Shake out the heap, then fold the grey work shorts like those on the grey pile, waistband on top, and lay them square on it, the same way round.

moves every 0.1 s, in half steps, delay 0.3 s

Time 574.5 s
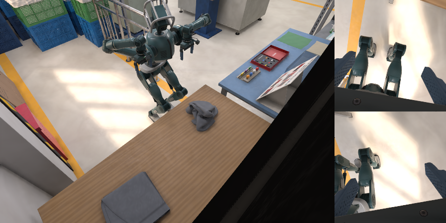C550 R445712524500600500431500428110e383682556 L525723577500600500432499427110e564682639

hold
B501499500
B502497500
B505493500
B507489500
B510485500
B512482500
B514479500
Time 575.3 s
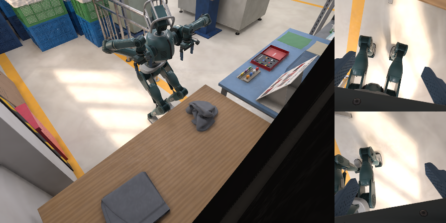C550 R445712523500600500431500428110e383682554 L525723576500600499432499427110e564682637

B516476500
B518473500
B519471500
B521468500
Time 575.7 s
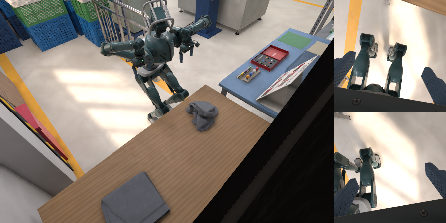C550 R443712513500600500431500428110e381682545 L523723566500600499432499427110e562682629

B523466500
B524464500
B524463500
B525462499
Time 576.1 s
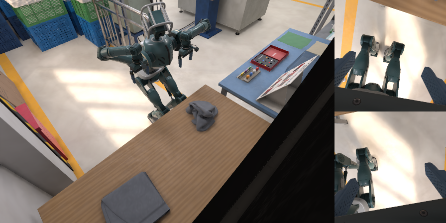C550 R441712501500600500431500428110e379682531 L521723554500600499432499427110e560682614

B526461499
B527460500
B527460500
B526461500
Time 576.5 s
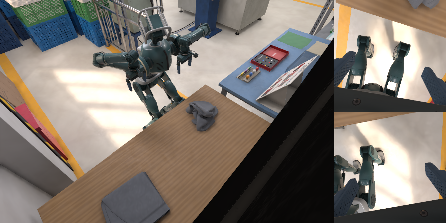C550 R437712480500600500431500428110e376682512 L517723533500600499432499427110e557682596

B526461500
B525462500
B525463500
B524465500
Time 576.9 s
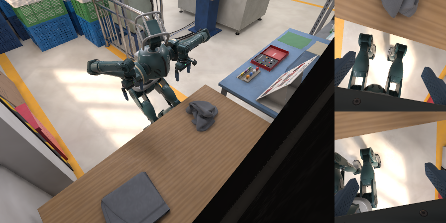C550 R434712460500600500431500428110e372682492 L514723513500600500432499427110e553682575

B523466500
B521468500
B519471500
B517474500
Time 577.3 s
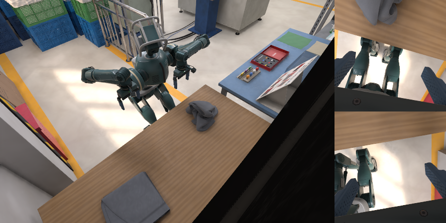C550 R431712443500600500431500428110e369682473 L511723496500600500432499427110e550682556

B516476500
B514479500
B512482500
B509486500
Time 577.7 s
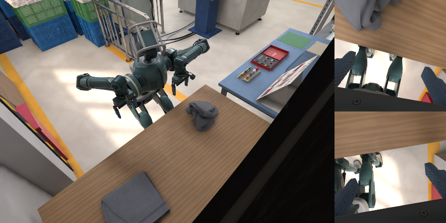C550 R428712428500600500431500428110e366682458 L508723481500600500432500427110e547682541

B507490500
B505493500
hold
hold
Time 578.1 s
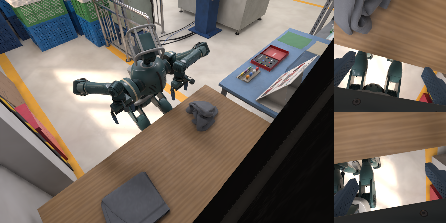C550 R426712418500600500431500428110e364682449 L506723470500600500432500427110e546682532

hold
hold
hold
hold
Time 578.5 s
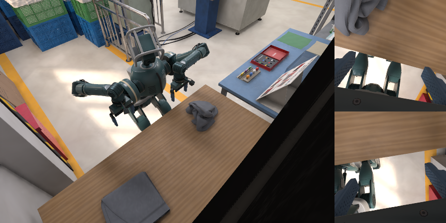C550 R426712415500600500431500428110e364682447 L506723468500600500432500427110e545682530

hold
R500498500 L500498500
R500492500e500492500 L500492500e500492500
R500480500e500480500 L500480500e500478500
R500466500e500466500 L500466500e500466500
R500456500e501458501 L500456500e500458500
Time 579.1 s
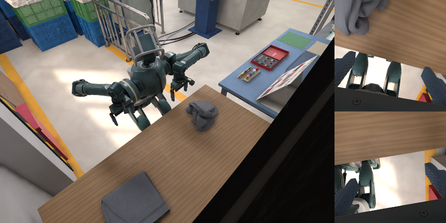C550 R426712415500600500431500428110e364682447 L506723468500600499432499427110e545682530

R500446500e504452502 L500446500e497454500
R500452500e503454500 L500450500e497456500
R500458500e500458500 L500458500e500458500
R500460500e499460499 L500462500e500460500
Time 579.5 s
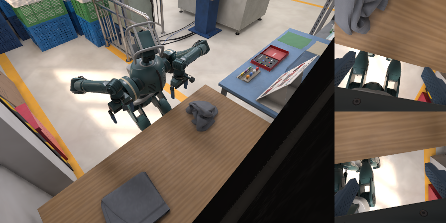C550 R426705415500600500431500428110e364676447 L506716468500600499432499427110e545676530

R500458500e500460500 L500460500e500460500
R500462500e500460500 L500460500e500460500
R500462500e500460500 L500460500e500460500
R500460500e500460500 L500460500e500460500
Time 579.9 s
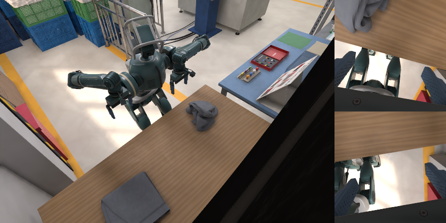C550 R426695415500600500431500428110e365666447 L506706468500600500432499427110e545667530

R500458500e500460500 L500460500e500460500
R500460500e500460500 L500460500e500460500
R500462500e500460500 L500460500e500460500
R500462500e499460499 L500462500e500460500
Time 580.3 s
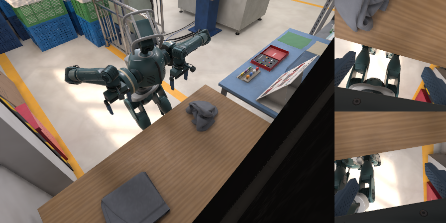C550 R426686415500600500431500428110e365658447 L506698468500600500432499427110e545658530

R500460500e500458500 L500460500e500458500
R500462500e499460499 L500464500e503460500
R500472500e496466498 L500472500e504464499
R500486500e496480498 L500486500e503478500
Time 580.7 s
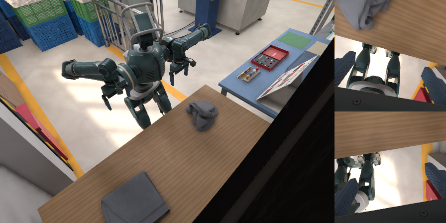C550 R426678415500600500431500428110e365649447 L506689468500600499432499427110e545649530

hold
hold
hold
hold
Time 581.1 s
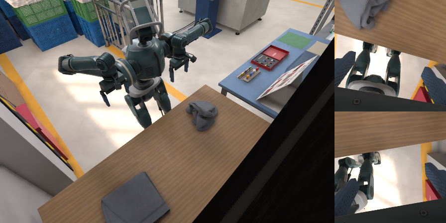C550 R426672415500600500431500428110e364642447 L506683468500600499432499427110e545642530

R500500494500502500500 L500498500
R498510469500508500500
R497520442500516500500
R496528426497520500500
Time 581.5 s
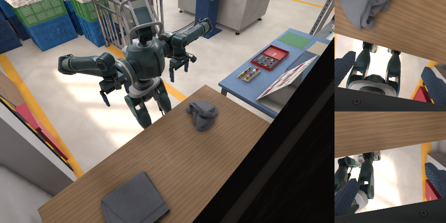C550 R426672415500600500431500428110e364642447 L506683468500600500432499427110e545642530

R496528424497520500500
R496526424497520500500
R498526425497520500500
R498526425497520500500
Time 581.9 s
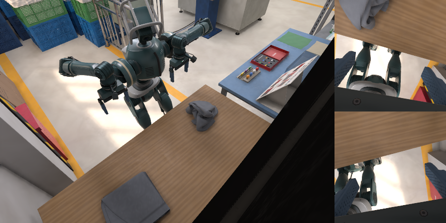C550 R426675405500600500424500435110e366643443 L506683468500600500432499427110e545642530

R498524425499520499500
R498524425497518500500
R498526425497518500500
R498526425497520500500
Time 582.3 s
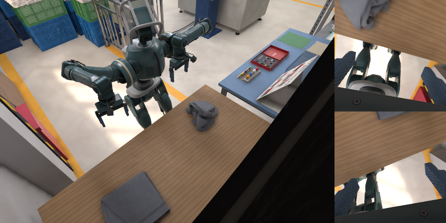C550 R425682387500600499414500449110e371643437 L506683468500600499432499427110e545642530

R497524431497518500500
R498514458497510500500
R500504486
hold
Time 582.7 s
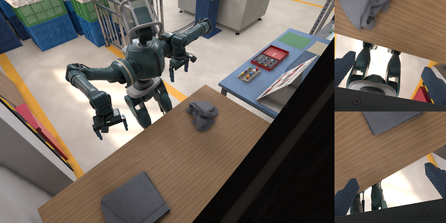C550 R425687371500600499408500462110e379644431 L506683468500600499432499427110e545642530

hold
hold
hold
hold
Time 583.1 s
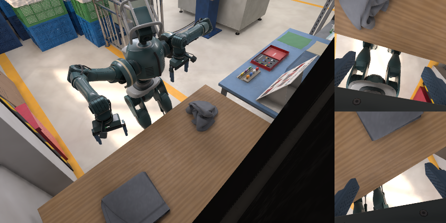C550 R425688367500600498407500464110e382644428 L506683468500600499432499427110e545642530

L494502500500498503500
L487504498498496510500
L479506498498492516500
L470508498498488524500
L459508495499484531500e515514505
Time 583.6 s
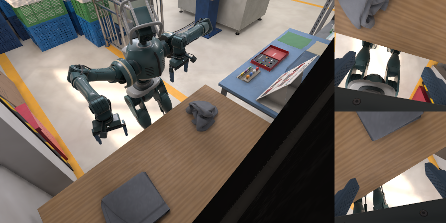C550 R425688367500600498407500464110e382644428 L505683468498600499432498426110e545642530

L451504495499480537500e517516506
L445500494500476544500e521522508
L439492494504472551500e525528509
L435482493509466558500e528532509
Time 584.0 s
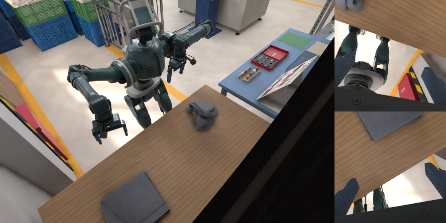C550 R425688367500600498407500464110e382644429 L498685467480598497442485420110e548645530

L435470490514460564500e529536511
L439458489520456570500e531540512
L448446483527452574500e531542515
L460434478533450579500e532546516
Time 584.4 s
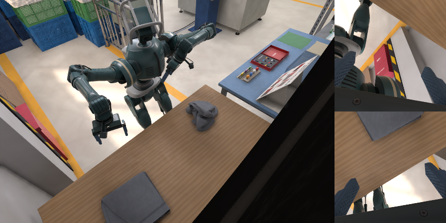C550 R425688367500600498407500464110e382644429 L485682465445583491470471409110e553650532

L477426470540448583500e532550519
L500422462550446587500e532556522
L524424455557446592500e529556525
L548432446563448595500
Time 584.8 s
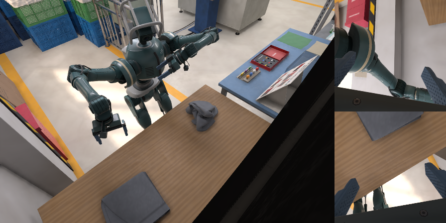C550 R425688367500600498407500464110e382644428 L475670461414546479517487402110e559659535

R500500500 L572448439570450596500
L593472439574452598500
L610498439577452601500
L622530442580454601500
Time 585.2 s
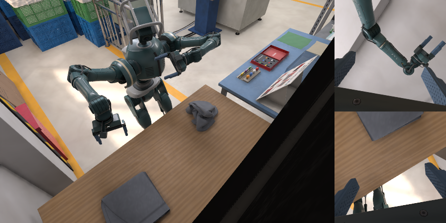C550 R425688367500600498407500464110e382644429 L482655450412498452541549423110e565670540

L627562451582456601500
L624592465581456600500
L616618483581454597500
L603642504581454594500
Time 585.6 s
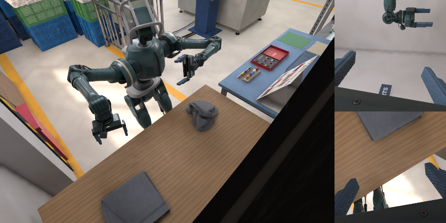C550 R425688367500600498407500464110e382644428 L506657438445480419500597477110e569682547

L587656525580454590500
L568664545577454584500
L549664566576454577500e499536540
L531658584575456570500e498536541
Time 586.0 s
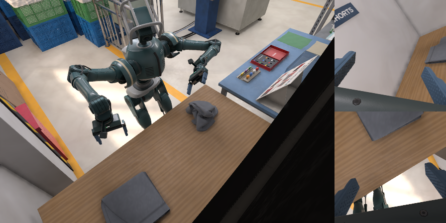C550 R425689367500600498407500464110e382644428 L529684437482508402433572519110e571692556

L513646598573458563500e496528537
L500632608571460554500e495522532
L490616612568462545500e496522534
L482596614564466538500e495520530
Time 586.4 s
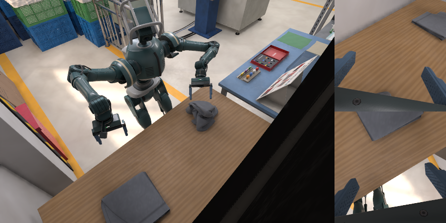C550 R425688367500600498407500464110e382644428 L539718452495554416402513514110e571700565

L479578611559470533500e494516525
L478562604553474527500e495510524
L478548596548478521500e495510521
L481534584542482515500e495512518
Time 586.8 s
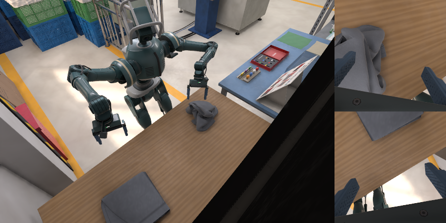C550 R425689367500600498407500464110e382644428 L535742476490585448404479484110e570705573

L483524572536486512500
L487516556528490509500
L490512542520492506500
L494506525513496505500
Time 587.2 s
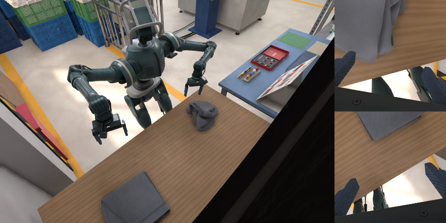C550 R425688367500600498407500464110e382644429 L530751496482595476412473461110e568708578

L497502511507498502500
L500500503503500500500
hold
hold
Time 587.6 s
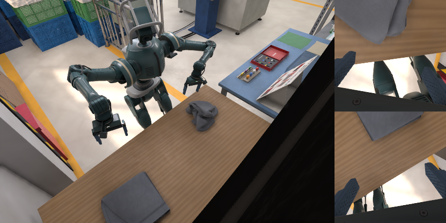C550 R425688367500600498407500464110e382644428 L528753504478597487416475453110e568708580

R500500500500502500500
R501504499502504496500e500498503
R504510496502506490500e494502503
R507518493500510483500e484512501
R510526493501516477500e475520499
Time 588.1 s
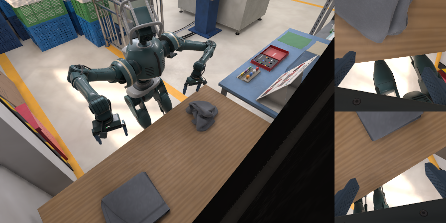C550 R425689367501600498406500465110e382644428 L528753504478597488415475453110e568708580

R513532490502522470500e469528499
R522536488504526463500e466534499
R530540488507530455500e463540499
R539540485511536451500e460550499
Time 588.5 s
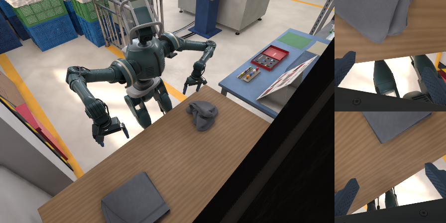C550 R427693366514599498404513474110e379646429 L528753504479597488415475453110e568708580

R546540484517540445500e460560496
R558538483521544438500e462570495
R568534482527548436500e466578494
R577530482537552432500e473582492
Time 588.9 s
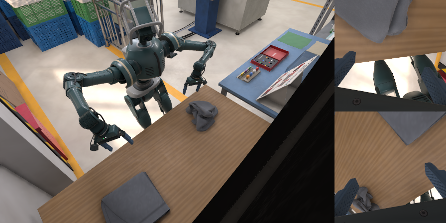C550 R434701363546589498411546499110e371655428 L528753504478597488415475453110e568708580

R584526481546552429500e483588488
R591524482554552429500e495596483
R598520484563552429500e505594482
R608518488572548431500e520598478
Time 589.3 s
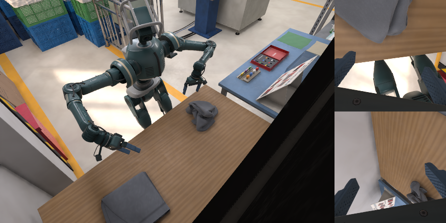C550 R448707360577564494442573535110e365670427 L528753504478597488415475453110e568708580

R615522496582544433500e535594475 L500500500
R624526506589540437500e553590472
R632532520593534444500e564584472
R639536539597528451500
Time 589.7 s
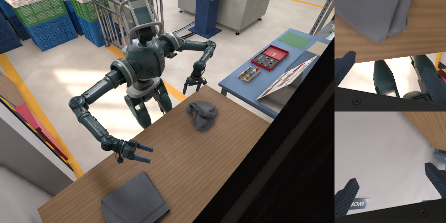C550 R472712358596520481506553585110e366691423 L528753504479597488415475453110e568708580

R644540559600522463500
R643544574603518471500
R631552582605520480500
R608568585606522490500
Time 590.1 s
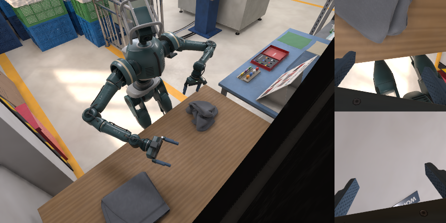C550 R501718364594503467533478592110e379709417 L528753504479597488415475453110e568708580

R587580586608524500500
R566588592606526510500e582516493
R550592604601526519500e578506495
R535586615593524528500e574504499
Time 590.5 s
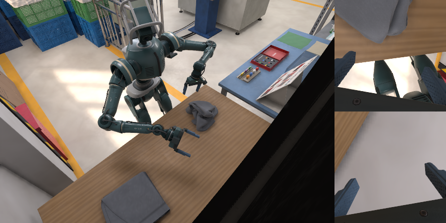C550 R525727379591518463536423552110e399718412 L528753504479597488415475453110e568708580

R521578626585522535500e572504503
R507564632575518539500e566502506
R495550631566514540500e562500507
R487538626556512541500e556498507
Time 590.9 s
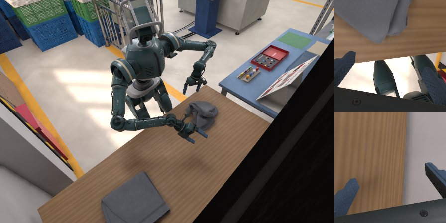C550 R537748404578559479554420473110e416721412 L528753504479597488415475453110e568708580

R479526614544510541500e552496508
R473516603534506539500e546494508
R471508588529504536500e538494508
R471504571523502530500e532496508
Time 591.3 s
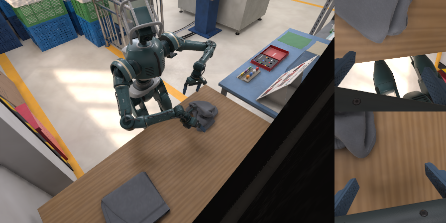C550 R536758428557582502567455440110e430721414 L528753504479597488415475453110e568708580

R476502556516502526500e527496508
R479500542511500520500
R487498527507500513500
R494498514504500507500
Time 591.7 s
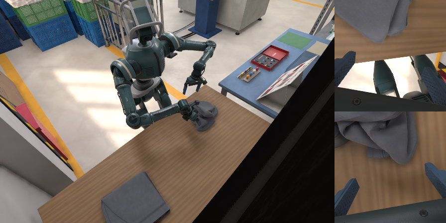C550 R529761449532593521572491431110e438720415 L528753504479597488415475453110e568708580

R498500504
hold
hold
hold
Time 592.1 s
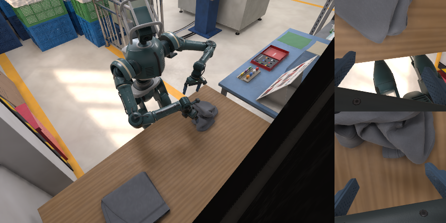C550 R526761454524594524572500431110e441720417 L528753504479597488415475453110e568708580

R503514503500500500486 L495518486503502494488
R507528507500502500472 L491538473505506487477
R510534510 L488546467507508485500
R510534510500502500469 L488544467507506485477
R510534510 L489544469507506485500
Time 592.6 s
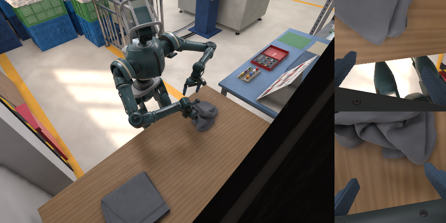C550 R526763455523594524572500431103e442720417 L528756502481598489414478453103e568708578

R508534509500502500473 L489544469507506485483
R507532510 L488542467507506485500
R508532509500502500500 L489542469506506486500
R508528509 L493536481503504492500
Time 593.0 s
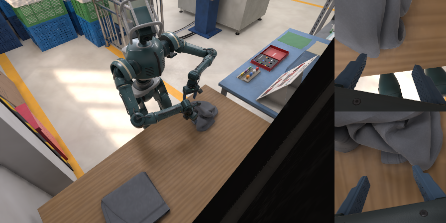C550 R529770457524594524571500430067e443724419 L525766496492600496410491457072e567714564

R506524506 L496530493500502497500
R504522507 L499528499
R506522506 L499528499
R506522506 L499526499
